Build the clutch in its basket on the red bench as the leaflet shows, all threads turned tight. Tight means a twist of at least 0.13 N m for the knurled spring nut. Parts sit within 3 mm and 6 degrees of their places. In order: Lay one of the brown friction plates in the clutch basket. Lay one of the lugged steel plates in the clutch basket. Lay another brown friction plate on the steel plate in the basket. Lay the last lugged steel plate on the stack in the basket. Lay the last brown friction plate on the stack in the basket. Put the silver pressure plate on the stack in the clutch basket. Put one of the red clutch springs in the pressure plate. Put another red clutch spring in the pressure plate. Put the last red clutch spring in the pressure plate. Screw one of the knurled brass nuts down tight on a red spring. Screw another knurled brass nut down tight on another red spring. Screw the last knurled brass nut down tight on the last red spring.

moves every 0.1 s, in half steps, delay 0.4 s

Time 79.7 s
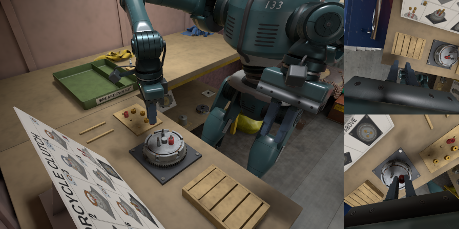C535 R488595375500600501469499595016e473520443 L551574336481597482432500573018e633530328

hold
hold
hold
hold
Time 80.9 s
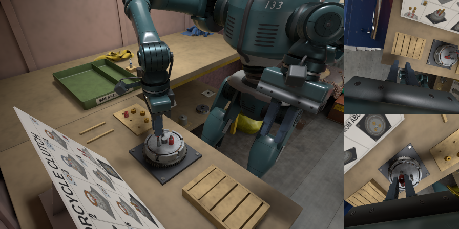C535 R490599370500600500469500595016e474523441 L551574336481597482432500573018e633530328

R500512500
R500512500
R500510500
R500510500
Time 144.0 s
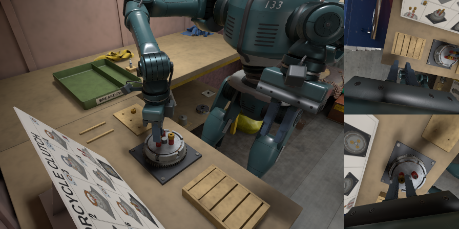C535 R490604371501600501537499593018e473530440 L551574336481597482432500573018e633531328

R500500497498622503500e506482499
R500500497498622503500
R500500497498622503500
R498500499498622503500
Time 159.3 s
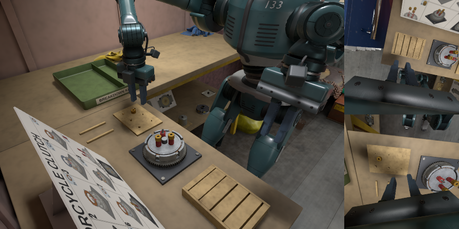C535 R469598413501600500594499465030e460518487 L551574336481597482432500573018e633530328

R497554508500434500500
R500540500500466500500
R501524498
R500510497
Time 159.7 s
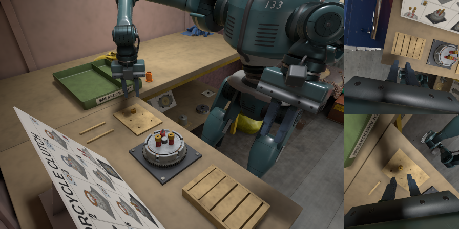C535 R461607429500600500597500526030e459527500 L551574336481597482432500573018e633530328

hold
R500500500
hold
hold
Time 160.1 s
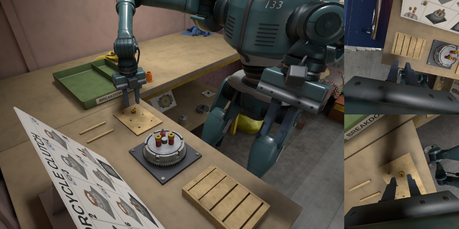C535 R461614429500600500588500547030e458529498 L551574336481597482432500573018e633530328

R500518500
R500536500
R500540500
R498532499
R500518500
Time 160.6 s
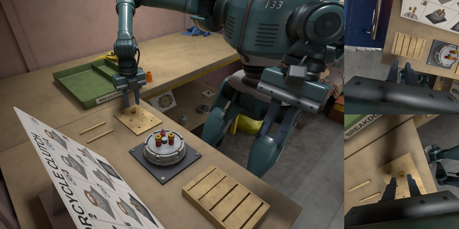C535 R461616429500600500588500547030e458530498 L551574336481597482432500573018e633530328

hold
hold
R500500500500500500470
hold
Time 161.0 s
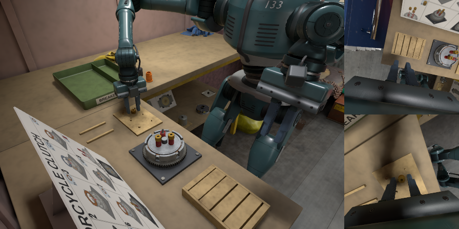C535 R461622429500600500588500547030e458533496 L551574336481597482432500573018e633530328

hold
hold
hold
hold
hold
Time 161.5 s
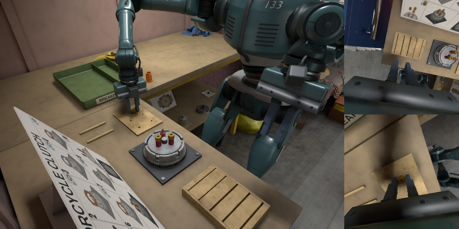C535 R461622429500600500588500547018e458533496 L551574336481597482432500573018e633530328

hold
R500488500502464501500
R500472500502430501500
R500454500500416500500e504476508
R501440498501416498500
R506420489501416498500
R515410476501416498500
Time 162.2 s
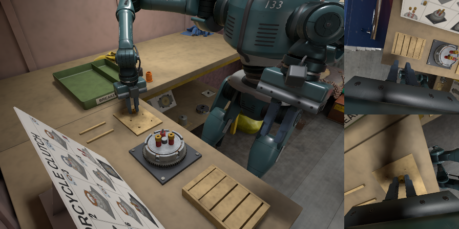C535 R461622429500600500583500555017e458533496 L551574336481597482432500573018e633530328

R531426451502416501500
R549452424502416501500
R558478408501416498500e501480401
R560494402501416498500
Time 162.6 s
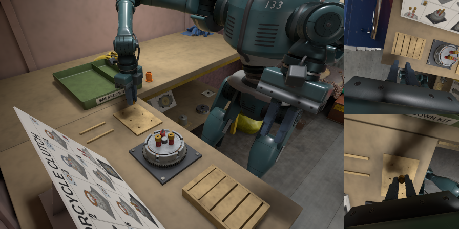C535 R462609428500600500535500594017e459527498 L551574336481597482432500573018e633530328

R561500404500416500500
R563500405500416500500
R561500404500416500500
R559500407500416500500
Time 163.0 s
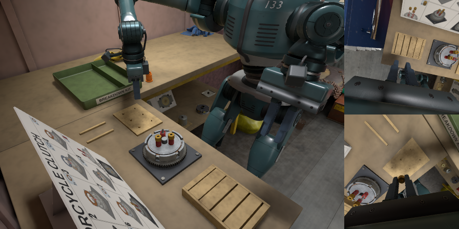C535 R471597414500600500473500596017e459522485 L551574336481597482432500573018e633530328

R551502421500416500500e532510419
R539506437500422500500e528512439
R523516462498450499500e516514465
R508524486
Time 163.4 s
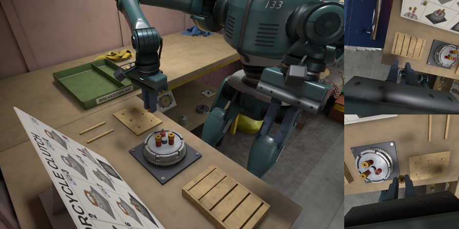C535 R486597391500600501417499556017e464524457 L551574336481597482432500573018e633530328

R501518498
R500506500500500500500
hold
hold
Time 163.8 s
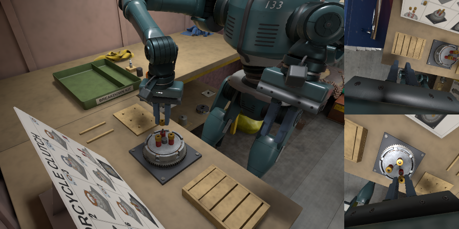C535 R493600379500600500401500514017e468526448 L551574336481597482432500573018e633530328

hold
hold
hold
hold
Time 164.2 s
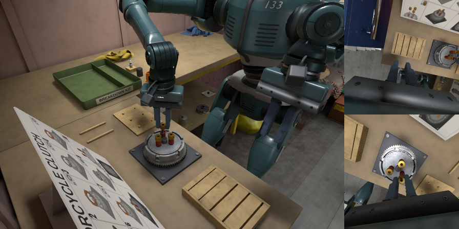C535 R493601379500600500401500514017e468527448 L551574336481597482432500573018e633530328

hold
R499500502
R499504502
R499508502
R499510502
R500510500
R500512500
R500510500
R500506500
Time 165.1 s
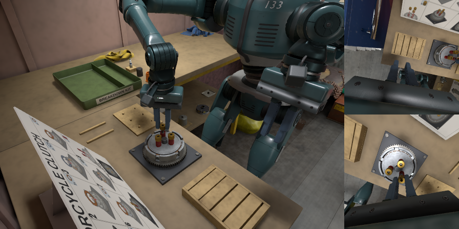C535 R493602380500600500401500514017e468527448 L551574336481597482432500573018e633530328

hold
hold
R500504500500548500500
R500504500499596502500
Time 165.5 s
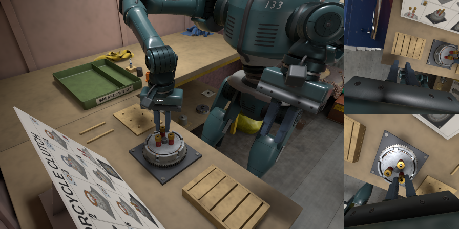C535 R493604380500600500401500514017e468528448 L551574336481597482432500573018e633530328

R500504500497618500500e503486500
R500504500497620500500
R500504500498620499500
R500504500498620499500
R500504500499620502500
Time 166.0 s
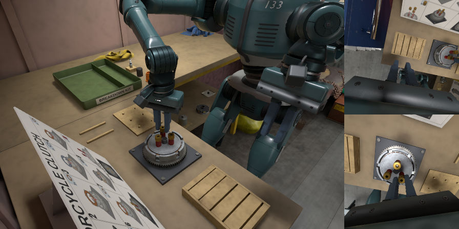C535 R493604380500600500411500546017e468528447 L551574336481597482432500573018e633530328

R500504500499620502500e506484495
R500504500497620500500
R500504500497620500500
R500504500497620500500e507482498
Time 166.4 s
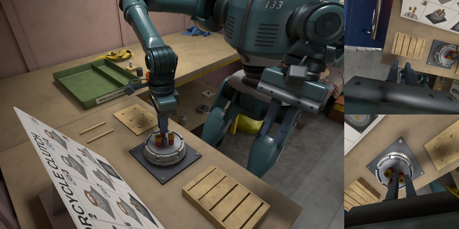C535 R493604380500600500479500598018e469526447 L551574336481597482432500573018e633530328

R499504502497620500500
R499504502499620502500
R499504502499620502500
R499504502499620502500
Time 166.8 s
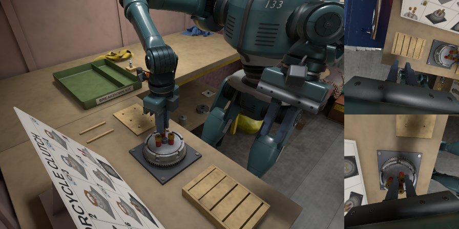C535 R493604380500600500561500579018e470523446 L551574336481597482432500573018e633530328

R499504502499620502500e513476492
R499504502499620502500
R497504500499620502500
R497504500499620502500
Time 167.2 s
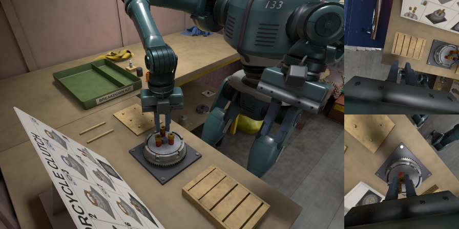C535 R493604380501600500600499492018e472519445 L551574336481597482432500573018e633530328

R497504500499620502500
R497504500499620502500
R497504500499620502500e508490496
R497504500497620500500
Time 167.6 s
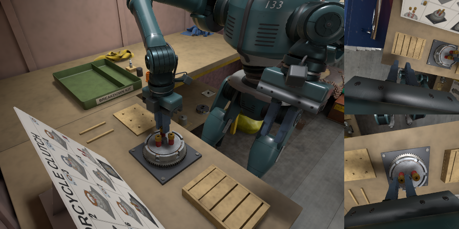C535 R493604380501600500566499425017e474515444 L551574336481597482432500573018e633530328

R497504500497604500510
R497504500499520502507
R500502500502432501500
R500500500502388501500
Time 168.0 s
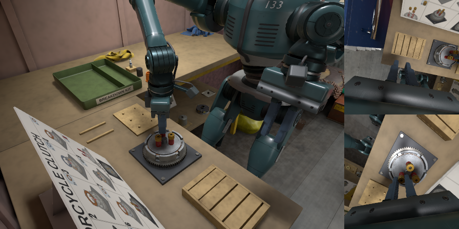C535 R493604380501600500473500404017e477511442 L551574336481597482432500573018e633530328

R500498500500380500500
R500500500501378498500
R501500498503378500500
R500500500502378501500
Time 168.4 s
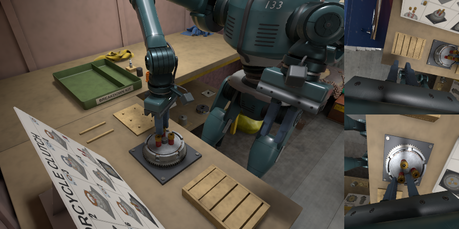C535 R493605380500600500466500406025e477512442 L551574336481597482432500573018e633530328

R500500500502378501500
R500500500503378500500e493516502
R500500500503380500500
R501500498501380498500
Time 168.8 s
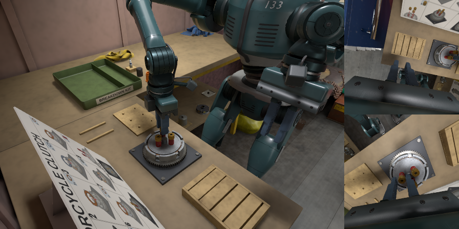C535 R493605380500600500562500421025e472518445 L551574336481597482432500573018e633530328

R502502501501378498500
R500502500500378500500
R500500500502378501500e497510500
R500500500503380500500
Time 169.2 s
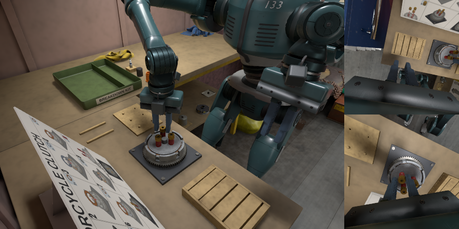C535 R493605380500600500599500488025e471521445 L551574336481597482432500573018e633530328

R501500498503380500500
R500500500503378500500
R500500500501378498500
R500500500500378500500e496504505
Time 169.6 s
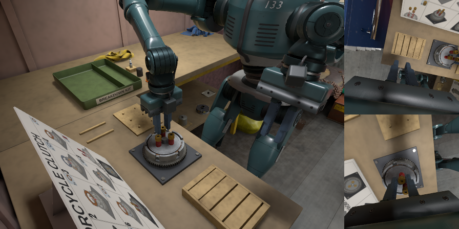C535 R493605380500600500571500571025e470524447 L551574336481597482432500573018e633530328

R500500500502378501500
R500500500503378500500
R501500498503380500500
R500502500503380500500
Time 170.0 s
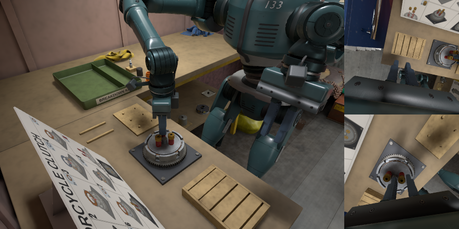C535 R493605380500600500478500598025e469528447 L551574336481597482432500573018e633530328

R500500500502396501476
R500500500500478500500
R500500500498566499500e502488501
R502500501498612499500
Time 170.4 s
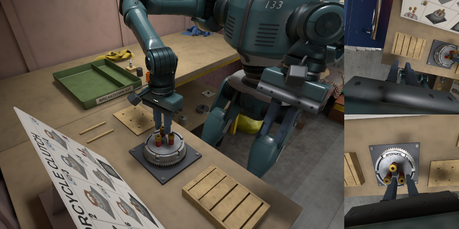C535 R493605380500600500415500553025e468529447 L551574336481597482432500573018e633530328

R502500501497622500500
R502500501497622500500
R502500501498622499500
R502500501498620499500e504484498
